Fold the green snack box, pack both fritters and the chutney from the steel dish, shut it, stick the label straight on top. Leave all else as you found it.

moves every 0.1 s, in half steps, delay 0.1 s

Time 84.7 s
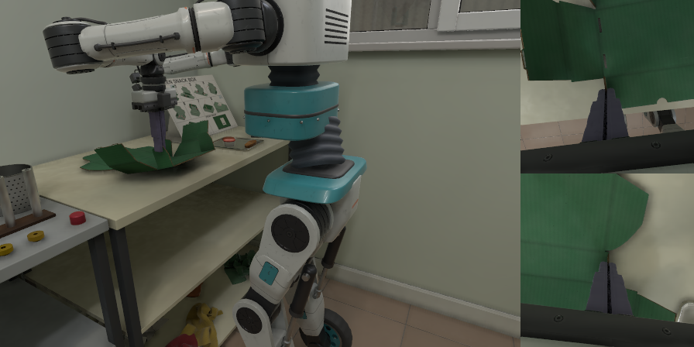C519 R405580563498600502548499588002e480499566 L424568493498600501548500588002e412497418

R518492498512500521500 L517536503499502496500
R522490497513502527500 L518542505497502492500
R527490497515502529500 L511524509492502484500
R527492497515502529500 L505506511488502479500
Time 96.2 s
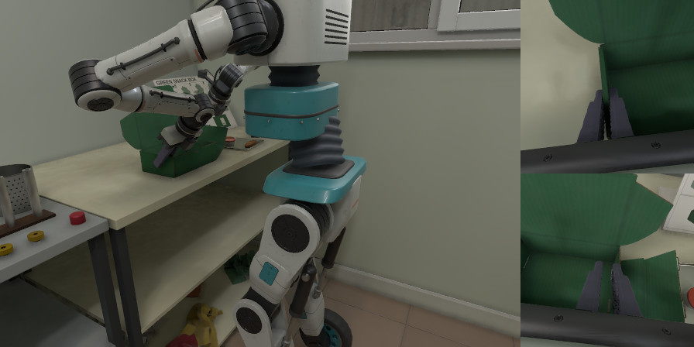C519 R437567549445577532550500587016e505498594 L417583507439571535550500587009e416515424

R475500456482500469500
R472502454482500469500
R469502451482500469500
R468500445482500469500
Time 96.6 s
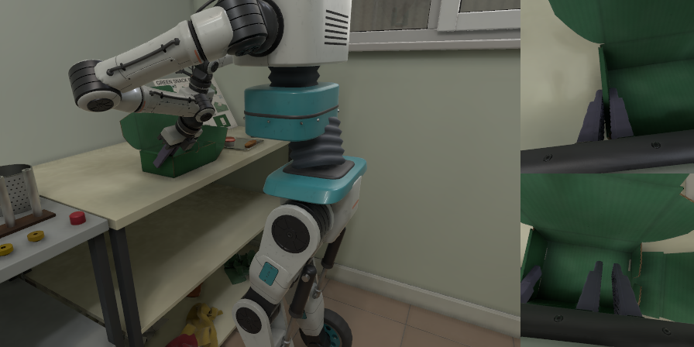C519 R431567540465591520550500587016e496495588 L417583507439571535550500587009e416515424

R464502435483500471500
R457504425484500472500
R451506417483500475500e443508408
R453512423487500480500e451508405
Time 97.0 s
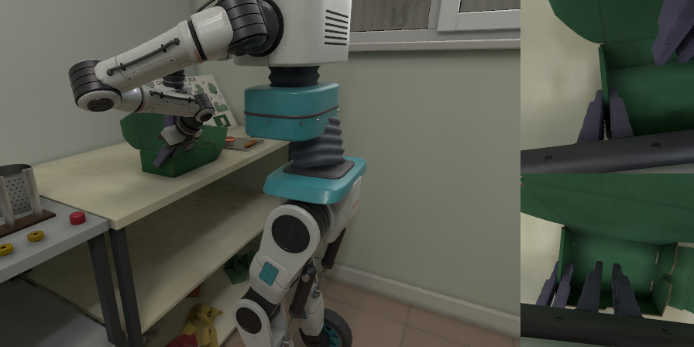C519 R423567525488599508550499587016e484496573 L417583507439571535550500587009e416515424

R466526446491500487500e466512424
R483538471496500493500
R492536491 L500502500
R496532501 L500506500
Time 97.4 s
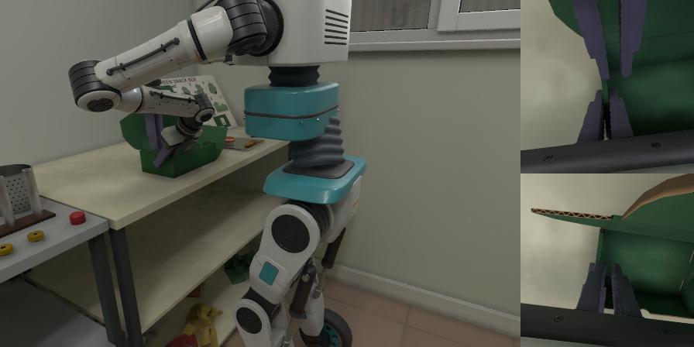C519 R416572512501600500549500587016e476499556 L417583507439571535550500587009e416515424

R499536503 L500508500
R499544503 L500510500
hold
hold
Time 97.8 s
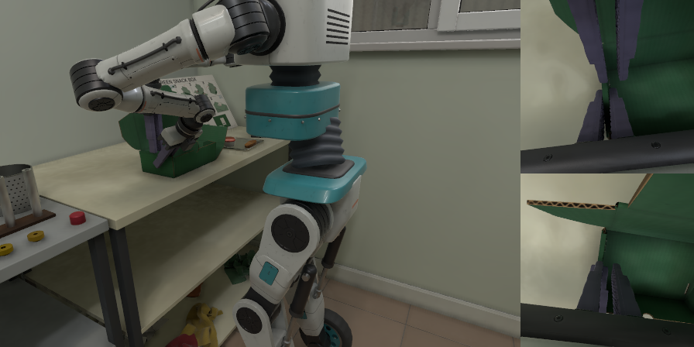C519 R415573512499600499549501587016e476500556 L417583507438570535550500587009e416515424

hold
R501544504 L501510502
hold
hold
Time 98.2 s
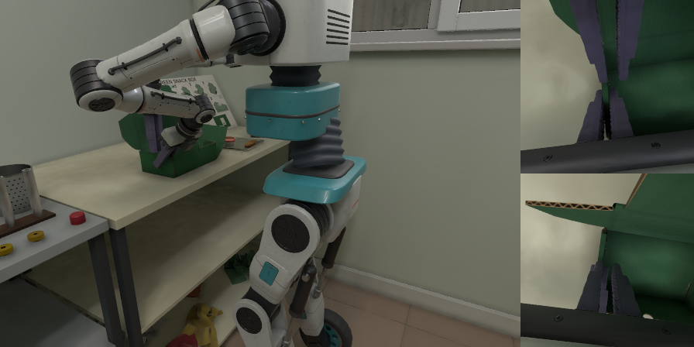C519 R415574512499600499549502587016e476500556 L417583507438570536550500587009e416515424

hold
hold
hold
hold
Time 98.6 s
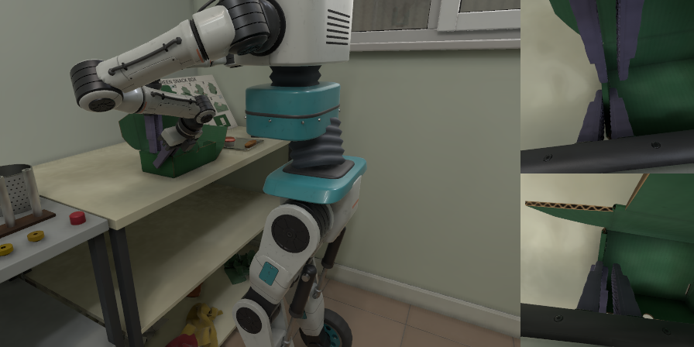C519 R415574512499600498549502587016e476500556 L417583507438570535550500587009e417515424

hold
hold
L501510502
hold
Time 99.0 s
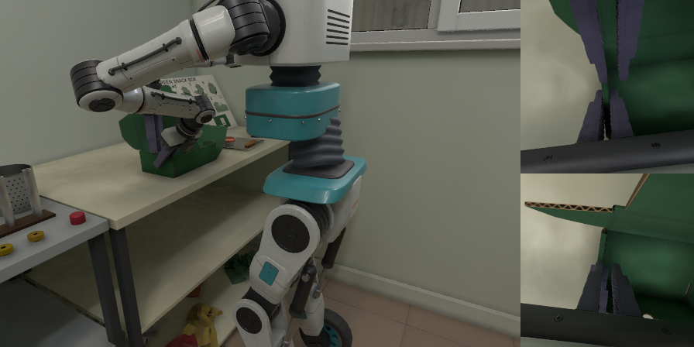C519 R415574512499600499549502587016e476500556 L417583507438570535550500587009e417515424

R499542503
hold
L501510502
hold
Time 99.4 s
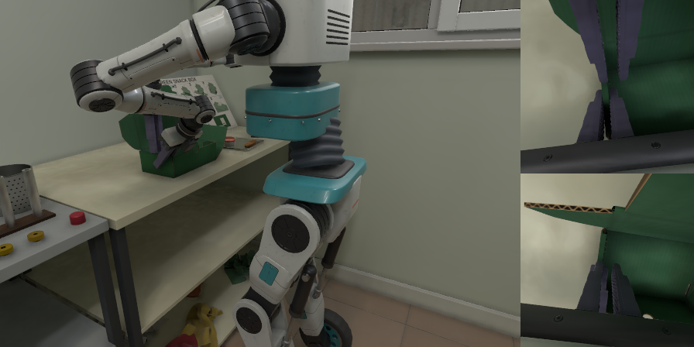C519 R415574512499600499549502587016e476500556 L417583507438570535550500587009e417516424

hold
hold
L501510502499500498509
hold
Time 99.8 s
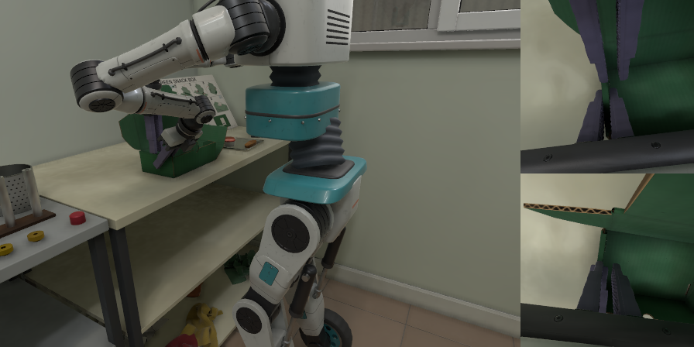C519 R415574512499600499549501587016e476500556 L417584507438570535549500587009e417516424

hold
hold
hold
hold
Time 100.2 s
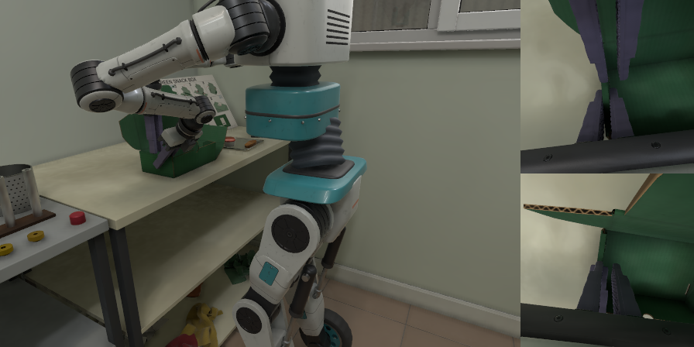C519 R415574512499600499549501587016e476500556 L417584507438570535549500587009e417516424

hold
hold
hold
hold
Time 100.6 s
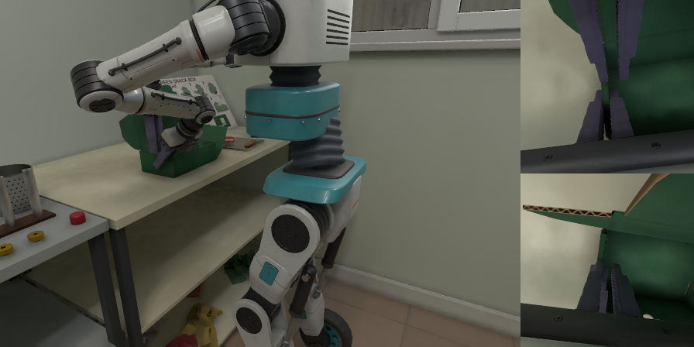C519 R415574512499600499549501587016e476500556 L417584507438570535549500587010e417516424

hold
hold
hold
hold
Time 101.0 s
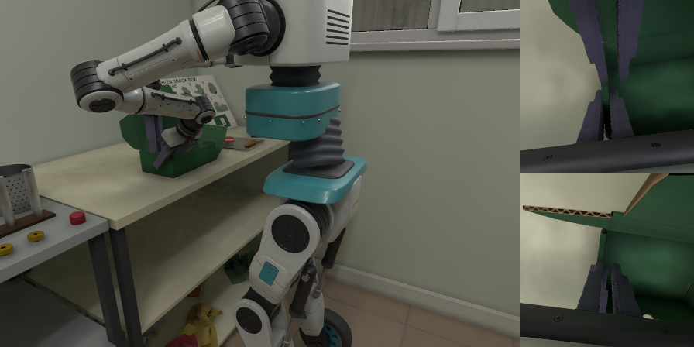C519 R415574512499600499549501587016e476500556 L417584507438570535549500587010e417516424

hold
hold
hold
L501506502
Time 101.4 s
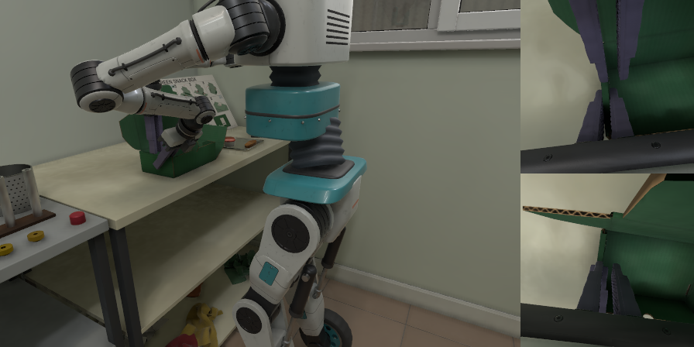C519 R415574512499600499549501587016e476500556 L417584507438570535549500587010e417516424

hold
hold
hold
hold
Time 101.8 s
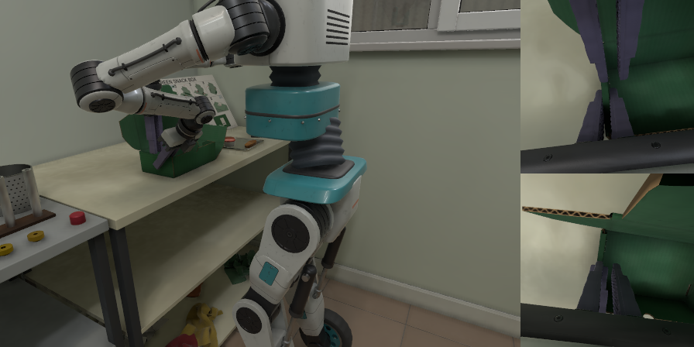C519 R415574512499600499549501587016e476500556 L417584507438570535549500587009e417516424

hold
hold
hold
hold
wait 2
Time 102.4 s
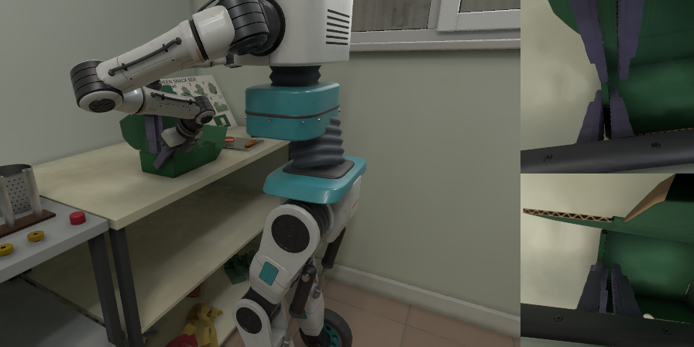C519 R415574512499600499549501587016e476500556 L417584507438570535549500587009e417516424

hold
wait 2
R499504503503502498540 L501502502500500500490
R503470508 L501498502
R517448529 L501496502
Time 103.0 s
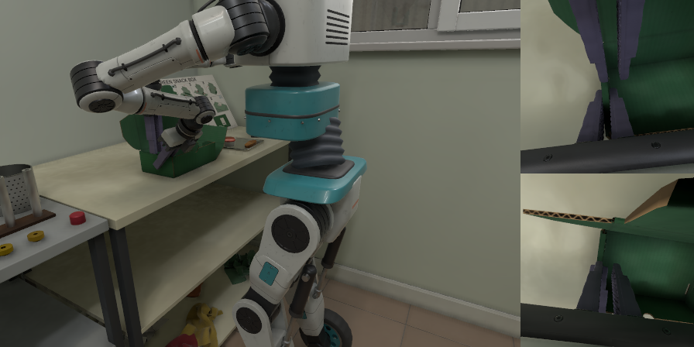C519 R415574512500600499549501587016e476500556 L417584507438570535549500587009e417516424

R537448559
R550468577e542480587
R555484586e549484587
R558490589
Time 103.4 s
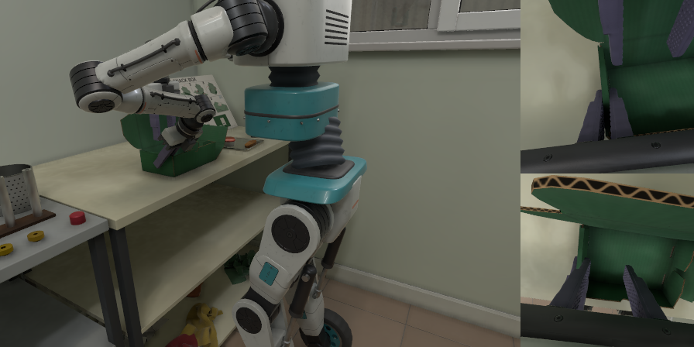C519 R422564523499600500550500587056e482495569 L417583507438570535549500587009e417516425

R559492588499500498500
R559492588
R559492588
R556490587e573490559
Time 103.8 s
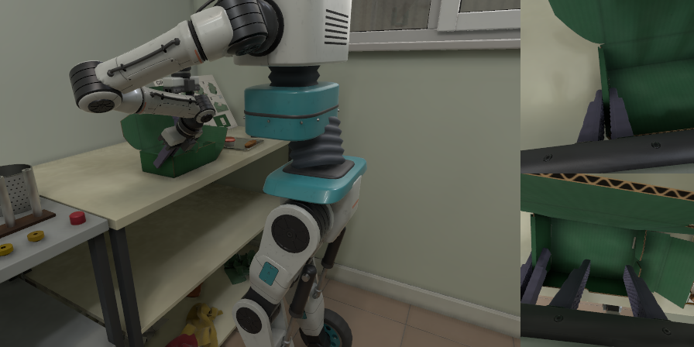C519 R435562543499600500550501587056e496494587 L417583507438570535549500587009e417516424

R556492587e573484552
R555496589
R555498589
R553500590
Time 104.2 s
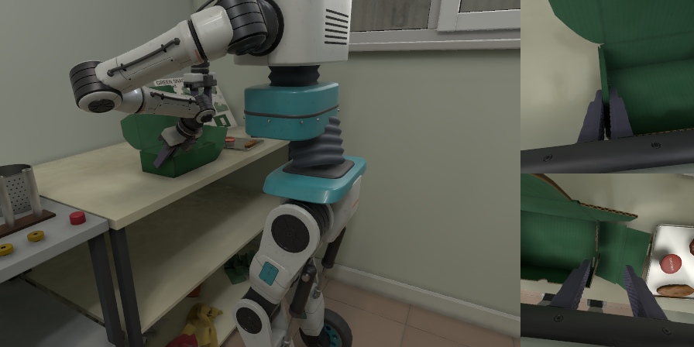C519 R447560562499600500550501587056e513492600 L417583507438570535549500587009e417516424

R552504588
R551512586
R548524581503500501500
R529556553504500502500
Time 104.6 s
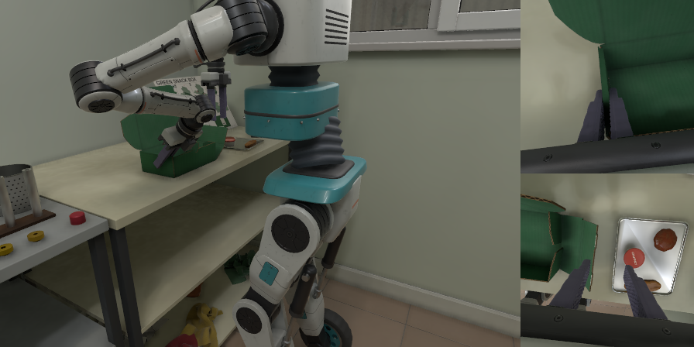C519 R458560580499600499550501587056e531493606 L417583507438570535549500587009e417516424

R507582514504500507500e517522500
R485560474508500512500
R469518446510500515500
R459484429511500517500
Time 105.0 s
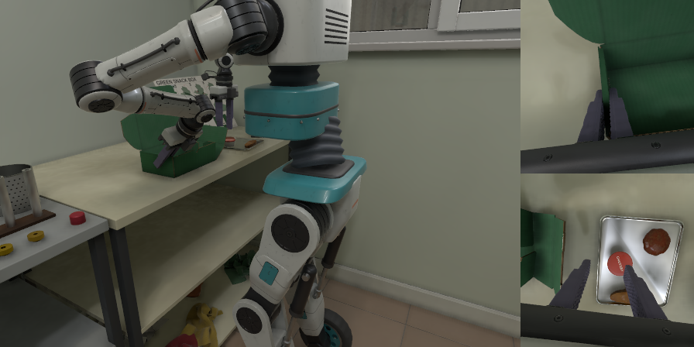C519 R461574587494600503550500587056e536496607 L417583507438570535549500587009e417515424

R457464425510500518500
R457462425513500523500
R458472430515500526500
R464490435516500528500e453506484
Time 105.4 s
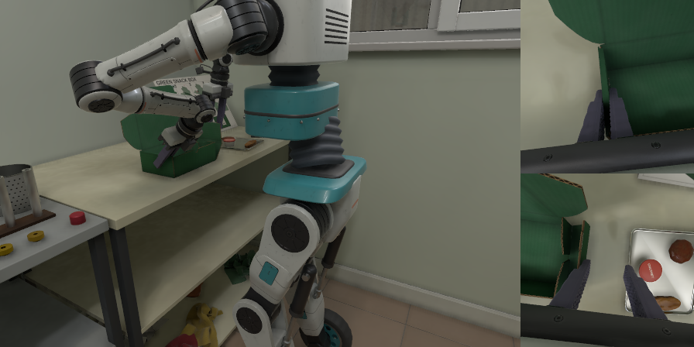C519 R452568571480597512550500587056e528497605 L417583507438570535549500587009e417515424

R468510442515500529500
R474528450515500529500
R479542461516500528500
R484552470515500526500
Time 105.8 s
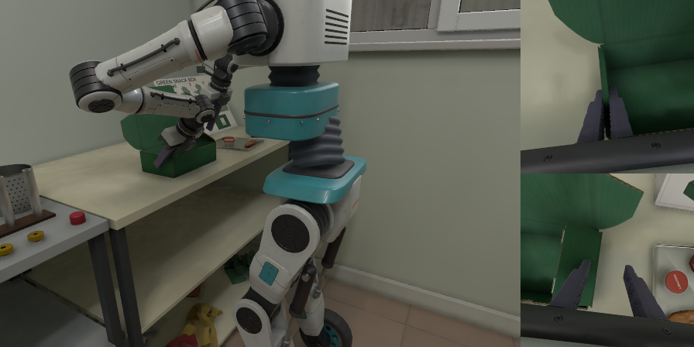C519 R445568557458588524550500587056e518501601 L417583507438570535550500587009e417516424

R488556475515498526500
R497558488515500522500
R503552501511500517500e502540484
R507536507507500507500e503518493
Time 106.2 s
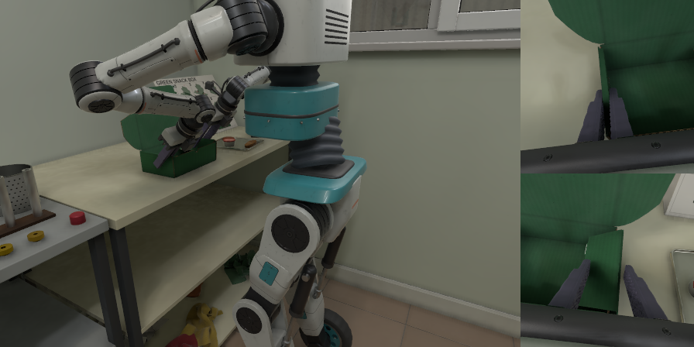C519 R442578551441574533550501587056e514514595 L417583507438570535549500587009e417516424

R503514505 L497502499499500498500
hold
hold
R502502503500500500460 L500502500499500498513
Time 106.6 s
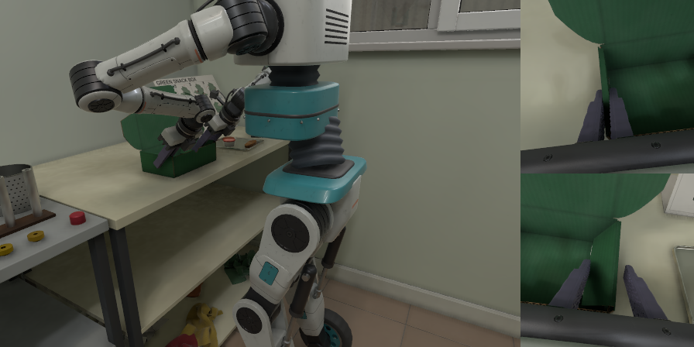C519 R443583552438570535550501587056e515516594 L417583507438570536550500587009e417515424

R501502502500500500460
R499502503502500499460
hold
R499500503500500500460
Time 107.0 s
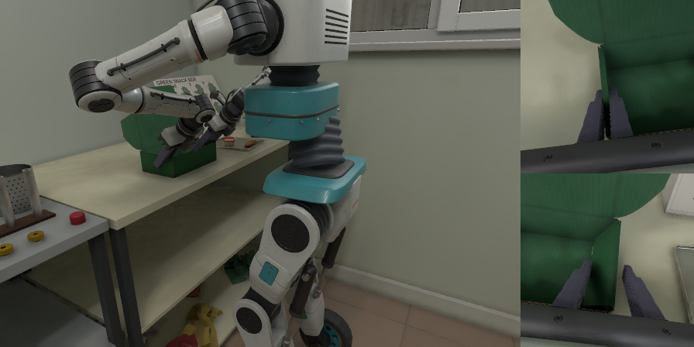C519 R443583552438570535550500587041e515516594 L417583507439570536550500587013e417515424

R500500500500500500500
hold
hold
hold
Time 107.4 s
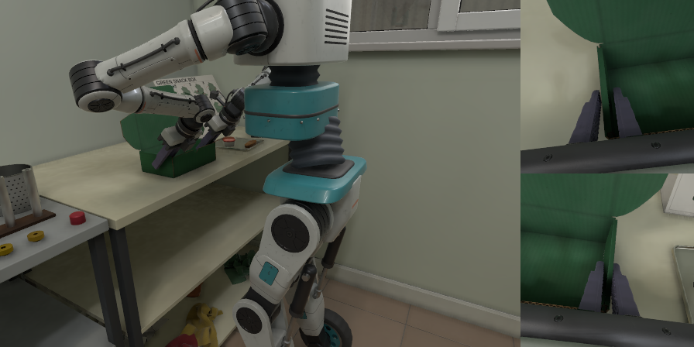C519 R443583552438571535550500587009e515516594 L417583507439571535550500587022e417515424

hold
hold
hold
hold
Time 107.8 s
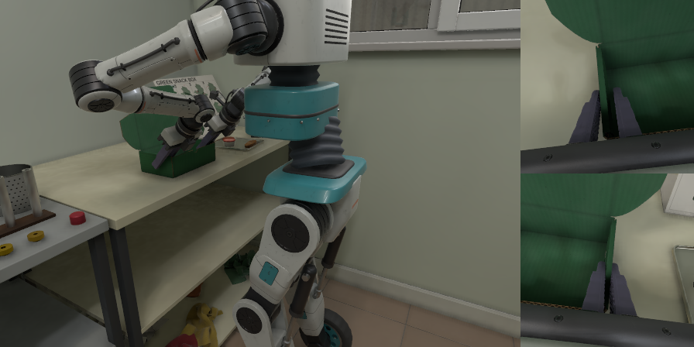C519 R443583552439571535550500587008e515516594 L417583507439571535550500587022e417515424

R500498500500500500509 L500468500497500495500
L498436501493500490500e484456498
L497432507490500482500e483444504
R500500500498500501509 L496444515486500476500e486446512
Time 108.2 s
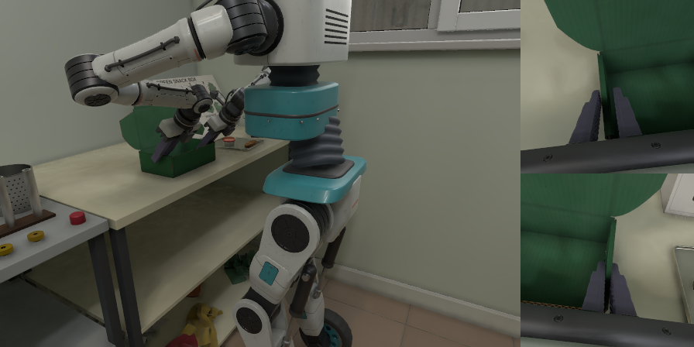C519 R443583552439571536550499587009e514516594 L417576507442574534550500587022e415511424

L501462526484500472500
L508478538483500471500
L518490548482500469500
L527496559482500469500
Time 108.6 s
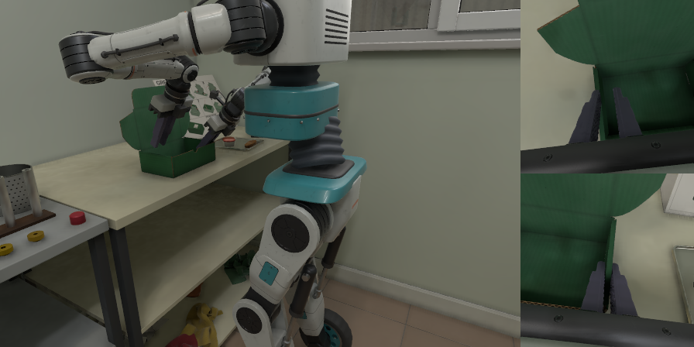C519 R443583552439571535550500587009e515516594 L417567513458588524550500587022e413501429

L535500566482500469500
L538502571483500471500
L542502577484500472500e529496594
L549504583486500476500e540496599
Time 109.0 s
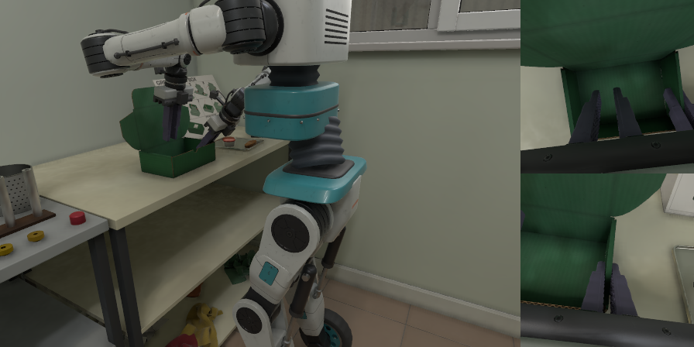C519 R443583552439571535550500587009e515516594 L424567527480597511550500587022e416501448

L549504587488500479500
L548508581492500484500
L534524557495500489500
L516538530
